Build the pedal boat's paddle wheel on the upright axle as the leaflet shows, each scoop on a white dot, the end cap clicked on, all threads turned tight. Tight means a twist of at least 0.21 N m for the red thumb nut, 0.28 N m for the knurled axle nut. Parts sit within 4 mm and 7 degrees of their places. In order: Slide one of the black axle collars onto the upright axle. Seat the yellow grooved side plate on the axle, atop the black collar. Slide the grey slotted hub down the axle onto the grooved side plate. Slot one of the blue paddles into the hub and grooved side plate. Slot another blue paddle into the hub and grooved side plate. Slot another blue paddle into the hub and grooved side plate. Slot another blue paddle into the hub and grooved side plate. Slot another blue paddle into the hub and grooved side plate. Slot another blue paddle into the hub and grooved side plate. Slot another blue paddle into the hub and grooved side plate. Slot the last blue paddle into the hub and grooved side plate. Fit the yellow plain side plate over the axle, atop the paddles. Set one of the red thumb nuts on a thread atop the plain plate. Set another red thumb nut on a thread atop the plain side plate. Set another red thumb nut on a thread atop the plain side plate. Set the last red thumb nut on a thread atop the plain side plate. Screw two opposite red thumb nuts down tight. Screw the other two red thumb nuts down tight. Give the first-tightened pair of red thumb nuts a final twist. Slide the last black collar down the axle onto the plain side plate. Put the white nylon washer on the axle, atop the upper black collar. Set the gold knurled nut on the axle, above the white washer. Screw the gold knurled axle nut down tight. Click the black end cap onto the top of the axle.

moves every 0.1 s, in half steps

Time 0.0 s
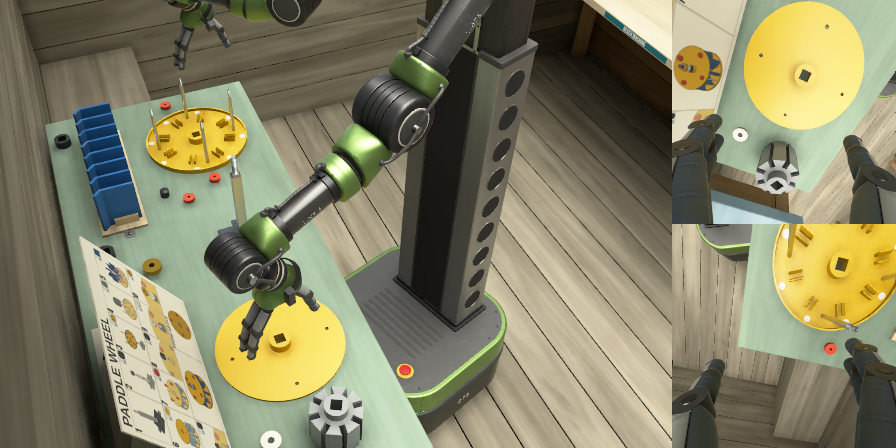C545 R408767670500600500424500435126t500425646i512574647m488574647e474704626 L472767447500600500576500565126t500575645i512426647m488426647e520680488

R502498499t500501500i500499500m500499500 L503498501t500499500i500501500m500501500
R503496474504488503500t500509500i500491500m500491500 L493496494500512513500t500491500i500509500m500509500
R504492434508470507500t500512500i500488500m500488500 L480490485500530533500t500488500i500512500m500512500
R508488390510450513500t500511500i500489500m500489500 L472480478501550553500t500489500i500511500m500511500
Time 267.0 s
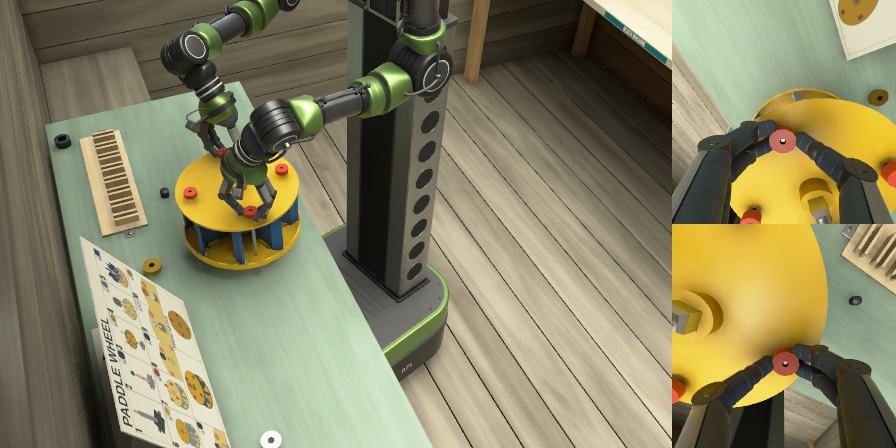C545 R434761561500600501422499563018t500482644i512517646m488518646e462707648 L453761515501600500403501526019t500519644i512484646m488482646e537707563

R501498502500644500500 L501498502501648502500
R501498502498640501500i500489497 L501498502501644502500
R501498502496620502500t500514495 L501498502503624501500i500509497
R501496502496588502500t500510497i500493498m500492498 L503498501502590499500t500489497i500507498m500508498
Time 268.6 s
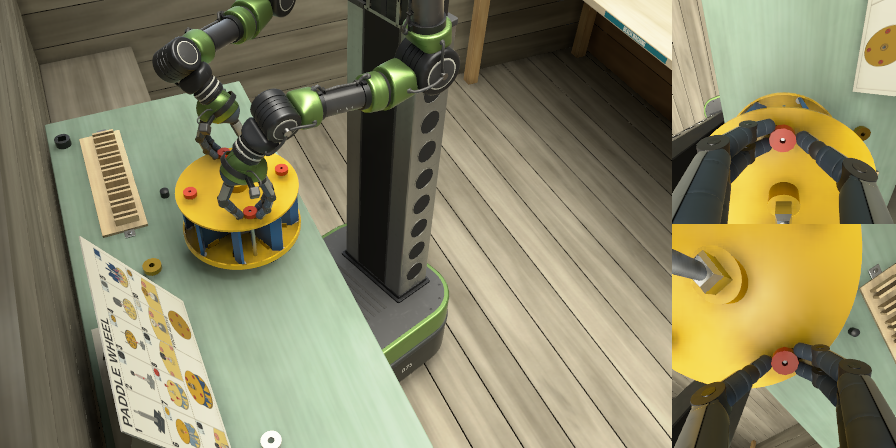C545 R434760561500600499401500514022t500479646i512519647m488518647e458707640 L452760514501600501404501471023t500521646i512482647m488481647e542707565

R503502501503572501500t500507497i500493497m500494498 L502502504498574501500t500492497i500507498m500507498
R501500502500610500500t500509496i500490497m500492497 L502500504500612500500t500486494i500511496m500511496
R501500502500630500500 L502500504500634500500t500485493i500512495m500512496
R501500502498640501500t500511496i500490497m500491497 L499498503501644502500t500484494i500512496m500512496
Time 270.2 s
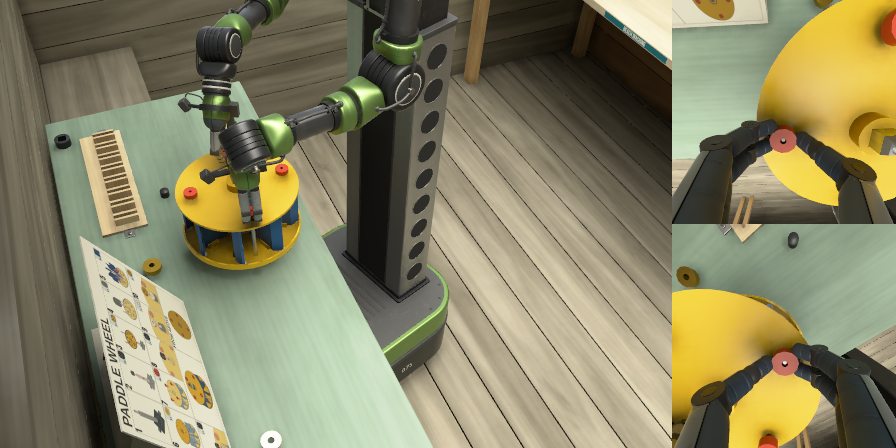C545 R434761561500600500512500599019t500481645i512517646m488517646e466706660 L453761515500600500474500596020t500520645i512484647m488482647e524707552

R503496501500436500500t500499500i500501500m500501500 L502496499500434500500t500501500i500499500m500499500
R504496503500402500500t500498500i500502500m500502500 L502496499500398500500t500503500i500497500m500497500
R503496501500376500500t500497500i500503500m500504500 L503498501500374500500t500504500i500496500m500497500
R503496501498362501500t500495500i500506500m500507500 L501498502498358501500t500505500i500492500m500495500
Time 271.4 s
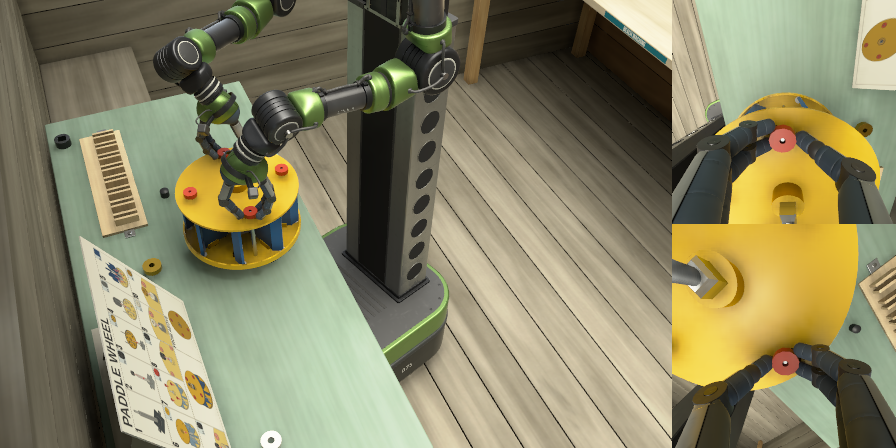C545 R435760561500600500403500526021t500480646i512519647m488518647e458707641 L453761514500600500401500483022t500521646i512482647m488481647e542707565

R501500502500616500500m500492497 L502500504500620500500t500492496i500506497m500507497
R501500502500634500500t500512496i500490497m500491497 L499500503500638500500t500487494i500510496m500511496
R501500502500642500500t500513495i500489496m500491497 L499498503501646502500
R501500502500646500500 L501498502501648502500t500485494i500510497m500511496
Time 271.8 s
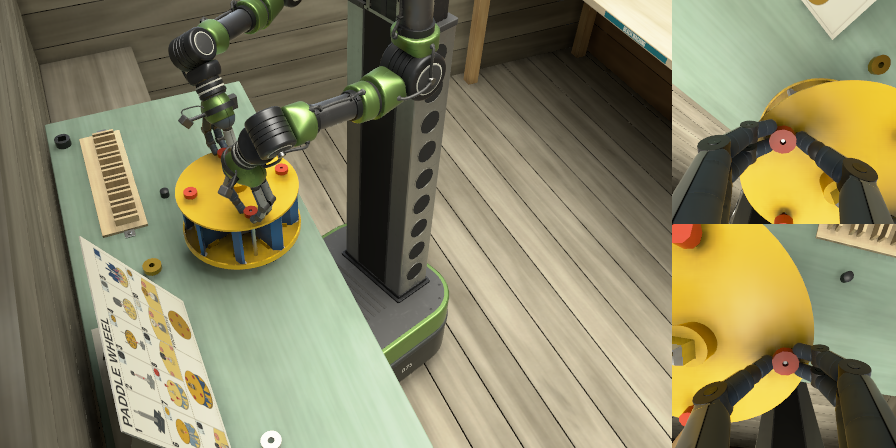C545 R434761561500600501447499585019t500481645i512518646m488517646e464707651 L452761515501600499418501557019t500520644i512484646m488483646e534707561

R501498502498640501500 L501498502501642502500t500485494m500512496
R501498502496618502500 L503498501503620501500
R503498501496582502500t500509497i500493498m500494498 L503496501503584501500t500490497i500506498m500508498
R503496501496526502500t500502500i500498500m500499500 L502496499502526499500t500498499i500501499m500502499
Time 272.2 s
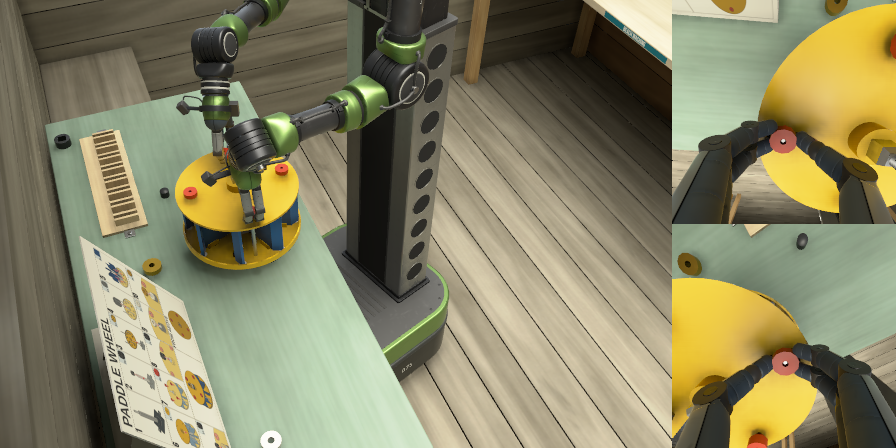C545 R434761561501600501506499600019t500481645i512518647m488517646e466706659 L452761515499600500467500595020t500520645i512484646m488483646e526707554

R503496501498470501500t500499500i500501500m500501500 L502496499502470499500t500501500i500499500m500499500
R504496503498418501500t500498500i500502500m500502500 L502496499501414497500t500502500i500498500m500497500
R503496501500384500500t500497500i500503500m500504500 L503496501500380500500t500503500i500496500m500497500
R503496501498364501500t500495500i500505500m500506500 L503496501500360500500t500503500i500496500m500497500
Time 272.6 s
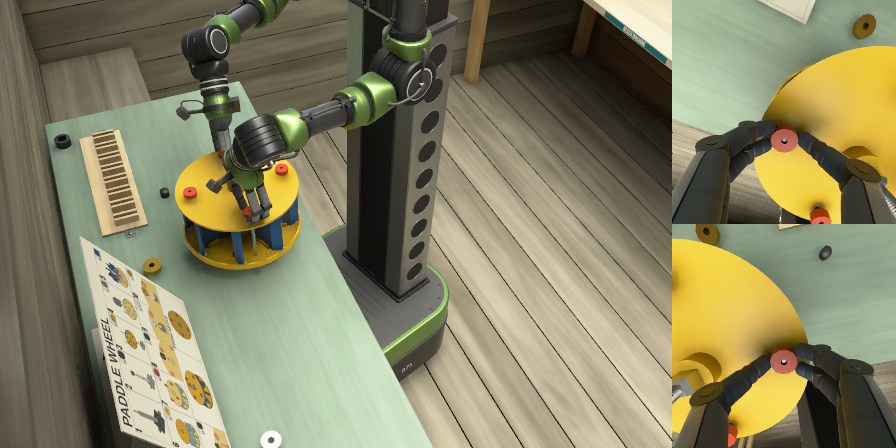C545 R434760562500600501463499593026t500477646i512521647m488520647e466706656 L453761515501600500429501570026t500523645i512481646m488480646e529707557

R502498499497356499500t500495500 L501498502500354500500
R500498500497356499500m500504500 L500498500498354501500i500496500m500497500
R500500500499364498500t500505500i500494500m500495500 L498500501498360501500t500496501i500503501m500505500
R500498500501384497500t500505500i500494500m500495500 L498498501497382504500t500496501i500503501m500505500
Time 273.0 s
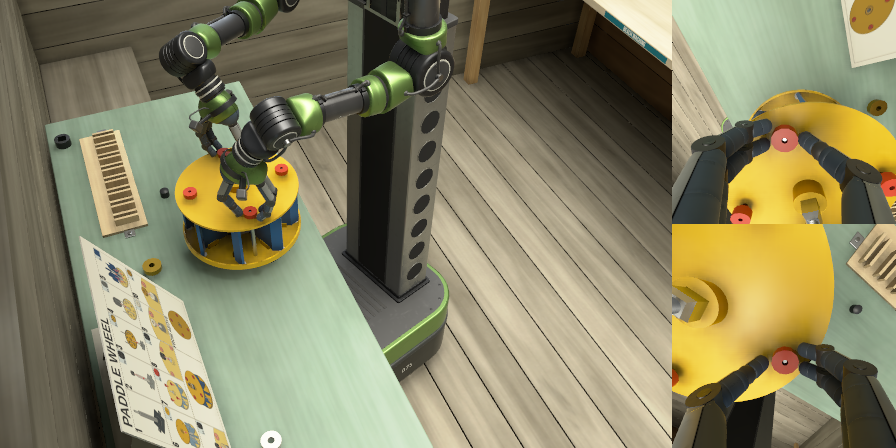C545 R434760561499600499407500538028t500476646i512521647m488522647e461707645 L453761514502600501400502496026t500523645i512480646m488480647e539707564

R503498501502416499500t500505500i500494500m500495500 L498498501497414504500t500496500
R501500502502470499500t500505500i500496500m500496500 L501498502497470504500t500497500i500501500m500501500
R501502502502524499500t500505498i500496498m500497499 L501500502499526503500t500493497i500505498m500505498
R501502502500576500500t500510496i500491496m500493497 L502502504498578501500t500487495i500510496m500510496
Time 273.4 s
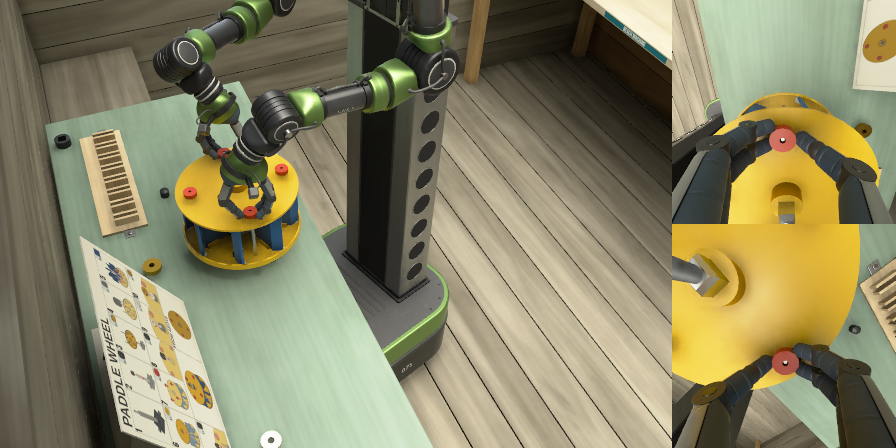C545 R434761561500600500403500524021t500480645i512518647m488518646e458707641 L453761514500600501402500481021t500520645i512482646m488482646e542707565

R500500500500612500500t500515494i500488495m500489496 L502500504498614501500t500484493i500512495m500513495
R501500502500632500500t500515494i500488496m500489496 L501498502498636501500i500512496
R501500502500642500500t500515494i500488496m500489496 L501498502501644502500t500485494m500512496
R501498502500644500500 L500498500501648502500
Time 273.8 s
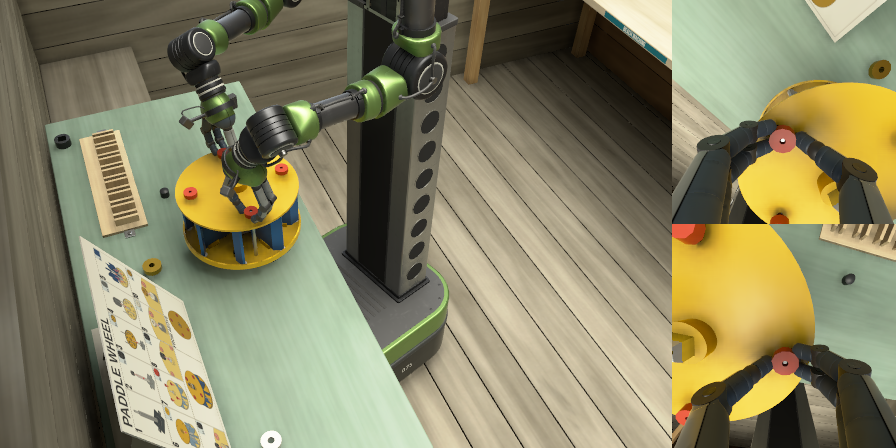C545 R434761561500600501444499583019t500481645i512517646m488517646e463707650 L453761515501600499415501553019t500519644i512483646m488483646e535707562

R501498502498642501500 L500498500503646501500
R501498502496622502500i500488496 L500498500503626501500
R501498502496596502500 L500498500503600501500
R501498502496560502500 L503496501502562499500
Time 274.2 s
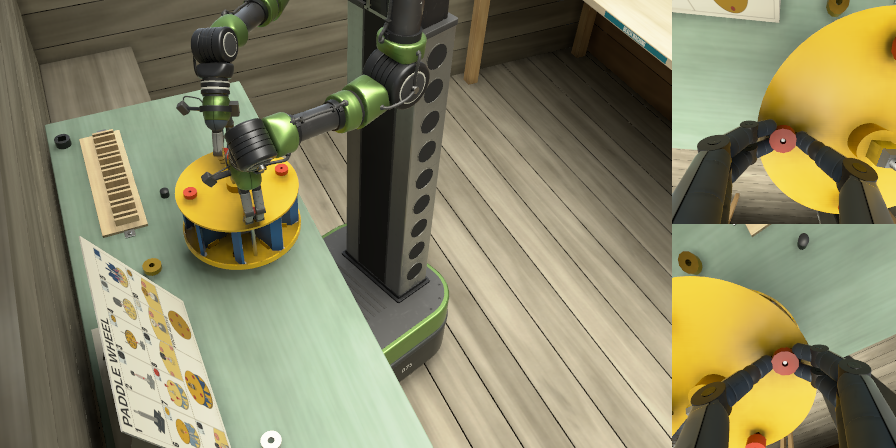C545 R434761561501600501507499600019t500481645i512517646m488517646e466706659 L452761515499600500468500595019t500520644i512484646m488483646e526707554

hold
hold
Rt500510496i500492497m500494498
hold
hold
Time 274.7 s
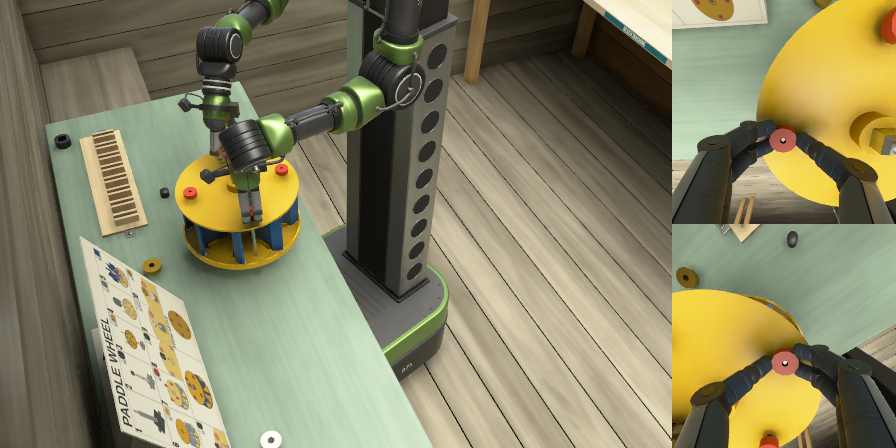C545 R434761561500600500515500599019t500480645i512517646m488517646e466706660 L452761515500600500476500597019t500520644i512483646m488483646e524707552

R501498502500476500500t500506498i500496499m500497499 L502496499500478500500t500492497i500506498m500506498
R501496502500450500500t500501500i500499500m500499500 L502496499500450500500t500499500i500501500m500501500
R503496501500414500500t500499500i500501500m500502500 L502496499500410500500t500501500i500498500m500498500
R504496503500386500500t500498500i500503500m500503500 L503496501500380500500t500502500i500497500m500497500
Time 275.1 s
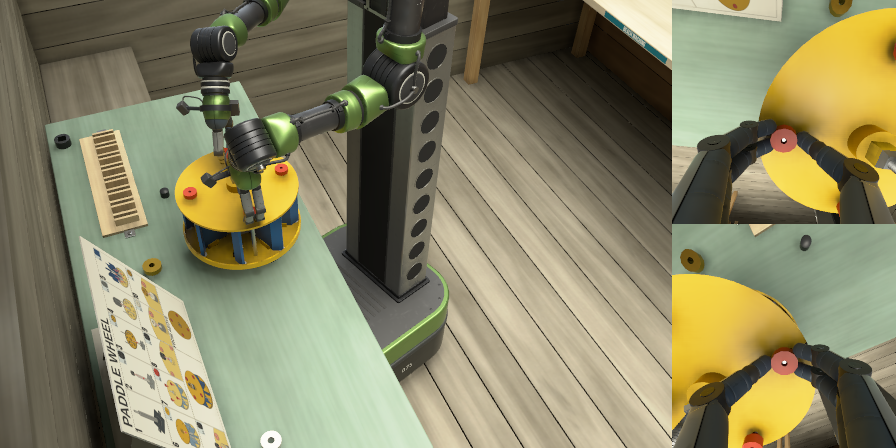C545 R434761561500600501492499600022t500479645i512518646m488517646e466706658 L452761515500600500454500589022t500522645i512483646m488482646e526707555

R503496501500366500500t500497500i500504500m500504500 L501496502500362500500t500503500i500495500m500496500
R502496499497358499500t500497500m500504500 L501498502500354500500t500503500
R502498499497356499500 L501498502498354501500i500496500m500497500
R500500500499360498500t500502501i500497500m500498501 L500500500499358503500t500498501i500502501m500502501
